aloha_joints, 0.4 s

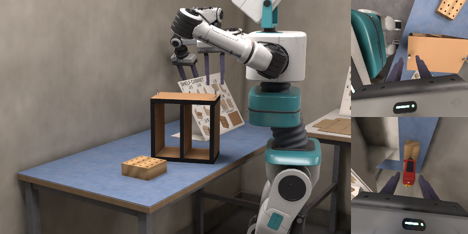R joints 102 52 -114 45 76 -93 103, 498 -658 218, -19 -46 -87, 93 -37 -1, 66. L joints 115 18 -82 117 118 -87 23, 274 -4 317, -3 -10 -99, 98 21 -5, 44. Torso joints 379. Base. Camera -29 2007 605, 22 -95 -21, -97 -22 0
[1.999, 0.317, -1.429, 2.044, 2.066, -1.517, 0.407, 0.34, 1.787, 0.902, -1.982, 0.779, 1.332, -1.620, 1.791, 0.52, 0.379, 0.000, 0.000, 0.000]

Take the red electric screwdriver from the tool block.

[1.955, 0.583, -1.427, 2.203, 2.053, -1.316, 0.762, 0.39, 1.714, 0.924, -2.024, 0.742, 1.371, -1.505, 1.779, 0.52, 0.379, 0.000, 0.000, 0.000]
